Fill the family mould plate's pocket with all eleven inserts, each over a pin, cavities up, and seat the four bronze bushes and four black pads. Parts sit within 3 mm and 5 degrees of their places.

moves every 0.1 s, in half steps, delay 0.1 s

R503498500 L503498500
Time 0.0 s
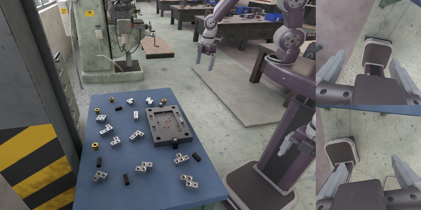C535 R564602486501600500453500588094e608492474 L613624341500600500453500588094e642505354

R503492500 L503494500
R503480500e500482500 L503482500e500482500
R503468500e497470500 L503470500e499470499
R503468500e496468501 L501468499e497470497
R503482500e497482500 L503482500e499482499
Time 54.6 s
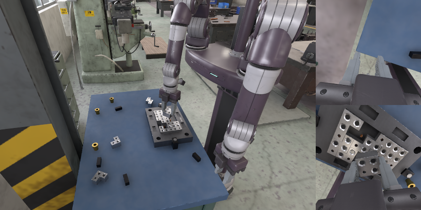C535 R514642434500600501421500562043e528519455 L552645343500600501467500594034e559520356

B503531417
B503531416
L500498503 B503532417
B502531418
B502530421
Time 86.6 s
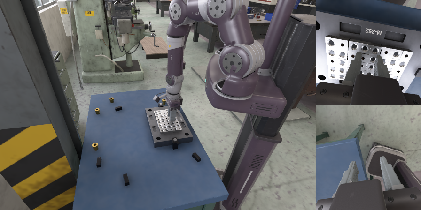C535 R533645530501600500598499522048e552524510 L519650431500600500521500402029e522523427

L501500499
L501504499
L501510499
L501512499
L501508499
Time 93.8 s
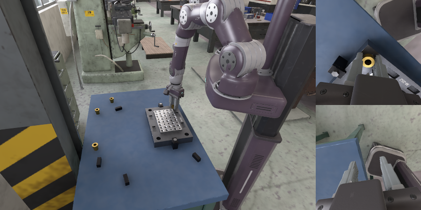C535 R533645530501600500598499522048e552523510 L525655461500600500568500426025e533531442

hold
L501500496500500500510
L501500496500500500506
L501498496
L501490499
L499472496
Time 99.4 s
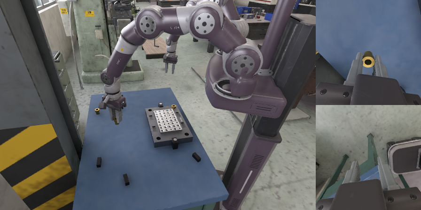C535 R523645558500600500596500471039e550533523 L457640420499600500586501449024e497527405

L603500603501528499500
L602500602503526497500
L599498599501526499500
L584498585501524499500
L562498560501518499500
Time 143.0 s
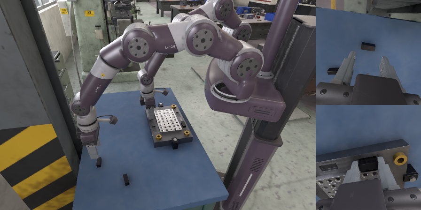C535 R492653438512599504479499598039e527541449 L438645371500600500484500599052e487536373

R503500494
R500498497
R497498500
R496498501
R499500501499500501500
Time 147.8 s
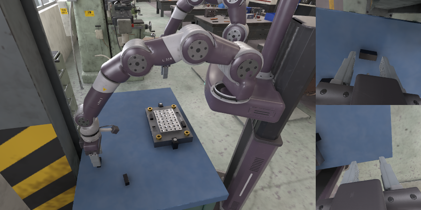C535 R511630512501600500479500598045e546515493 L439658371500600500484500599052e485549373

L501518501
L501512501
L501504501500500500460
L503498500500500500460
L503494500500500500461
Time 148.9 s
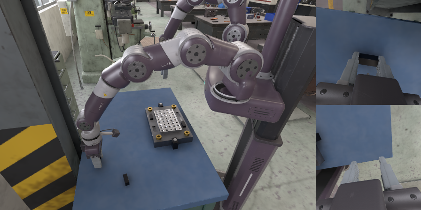C535 R511630512501600500479500598045e546515493 L439661371500600500484500599039e485550374

L554428539
L580414561501498501500
L598430574501496501500
L607460579500496500500
L610486582501498501500
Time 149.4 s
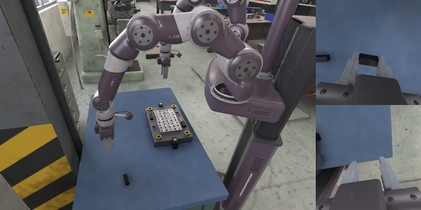C535 R511630512501600500479500598045e546515493 L456645384497600500482499598039e493525383

L607496582503498503500
L607498582504498504500
L607500582506496506500
L604506579506496506500
L596512574506498506500
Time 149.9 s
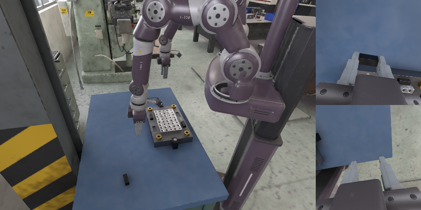C535 R511630512501600500479500598045e546515493 L484644405492600503479496598039e504519400

L573522560507498504500
L549530542507500501500
L526522522504500501500
hold
hold
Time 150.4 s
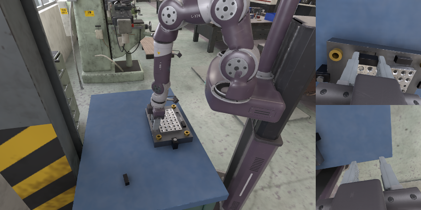C535 R511630512501600500479500598045e546515493 L498650416489599506479492597039e512524407

hold
R503498497
L503498500
L503498500500500497500
L501498499497500492500
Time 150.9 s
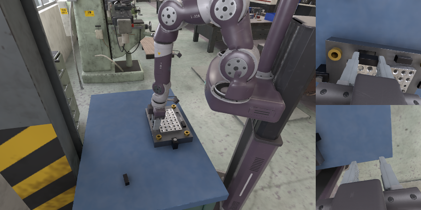C535 R511630512501600500479500598045e546515493 L498650416489599506479492597039e512524407

L500498497493500487500
L500500497491500486500
L499498499491500486500
L499498499493500485500
L500498494491502486500
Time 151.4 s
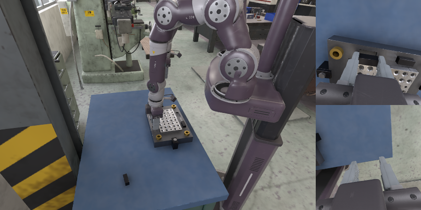C535 R511630512501600500479500598045e546515493 L497650416501600499478501598039e508524409

L501500493493502487500
L503500497494500489500
hold
L503498500
hold
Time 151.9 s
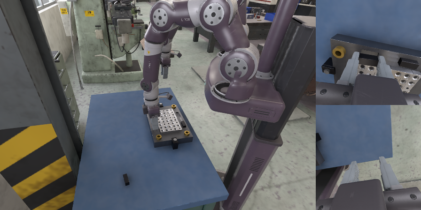C535 R511630512501600500479500598045e546515493 L497650415510599494479508598039e506525410

hold
hold
L503504500
L503508500
L504510499
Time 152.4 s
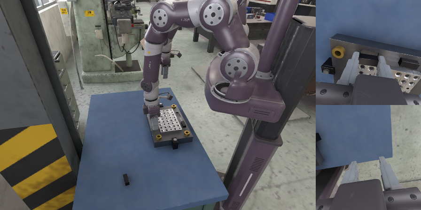C535 R511630512501600500479500598045e546515493 L498651415510599494479508598039e506526410

L503506497
L500504500
L497500503
L494498503
L496500501
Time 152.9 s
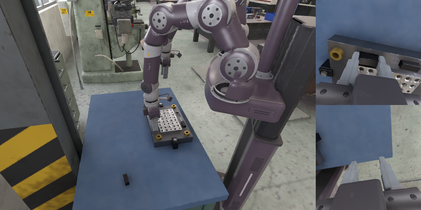C535 R511630512501600500479500598045e546515493 L497652416510599494479508597039e505528410

L497502503501500501500
L501502501506500508500
L503504500509500514500
L503508500507500513500
L503512500504500510500
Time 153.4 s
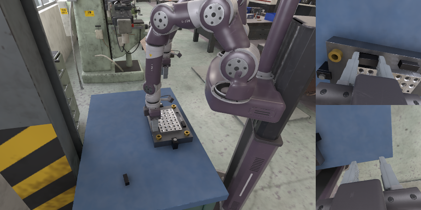C535 R511630512500600500479500598045e545515493 L497653416503600499479502598039e506527409

L504512499504500507500
L500498500500500500500
hold
hold
hold
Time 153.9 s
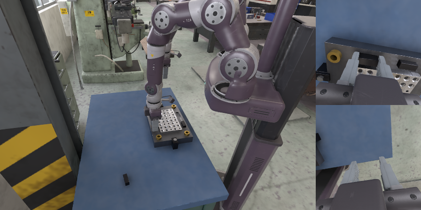C535 R511630512501600500479500598045e546515493 L497653416502600500479501598039e507527409

hold
hold
Re492494506
L501494499
L501490499
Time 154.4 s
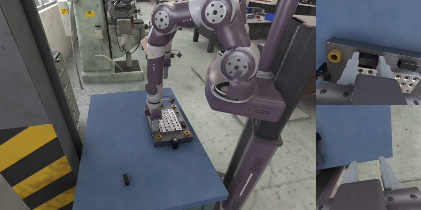C535 R511630512501600500479500598045e545514494 L497653416502600500479501598039e507526409

L501486499
L501484499
L501490499
hold
hold
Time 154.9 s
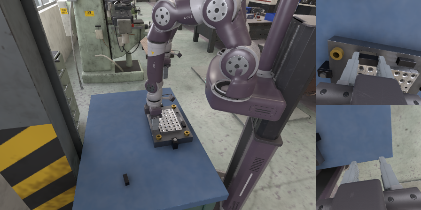C535 R511630512501600500479500598045e545514494 L497650416502600500479501598039e507524409

hold
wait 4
L504498496496500490500
L506496494490500482500
L504498496490500485500
L503498497
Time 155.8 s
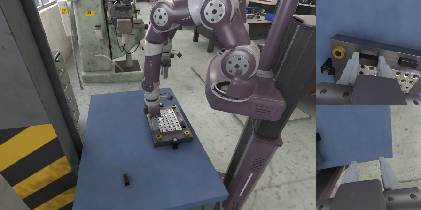C535 R511630512501600500479500598045e545514494 L497650415511599495479507597039e506525410

hold
hold
hold
hold
L500502500
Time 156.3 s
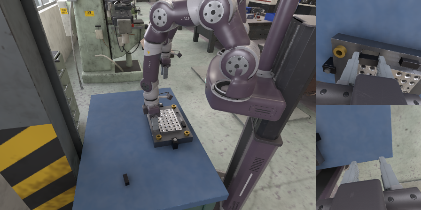C535 R511630512501600500479500598045e545514494 L498650415511599494479508597039e506525410

L501506499
L501508499
L503508500
L503506500
L500504500501502501500
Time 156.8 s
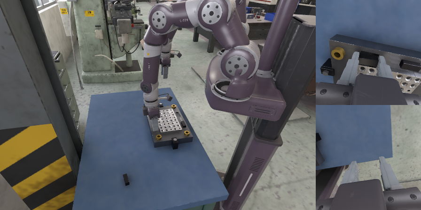C535 R511630512501600500479500598045e545514494 L498652415511599494479508597039e505527410

L496500501
L493498504500500500500
L496500504
L497502503501500501500
L500502503506500508500
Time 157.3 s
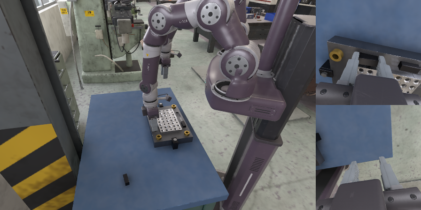C535 R511630512501600500479500598045e545514494 L497653416511599494480508598039e505528410

L501504501507500513500
L503506500507500513500
L503506500509500511500
L504504499506500508500
hold
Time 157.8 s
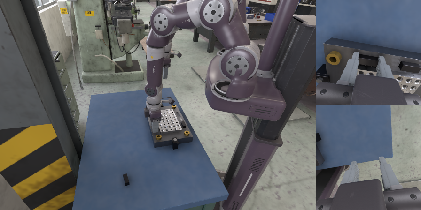C535 R511630512501600500479500598045e545514494 L497655415501600501479500598039e507528409

hold
L503500500500500500500
hold
hold
L503500500501500499510
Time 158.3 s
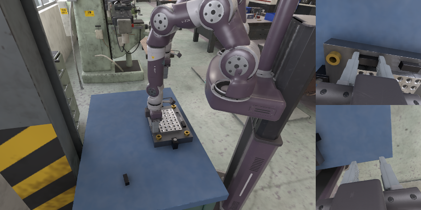C535 R511630512501600500479500598045e545514494 L497655415500600500479500598039e506528410

L503498500501500499506
L501496499
L500490497
L499476496
L497460489499500501508
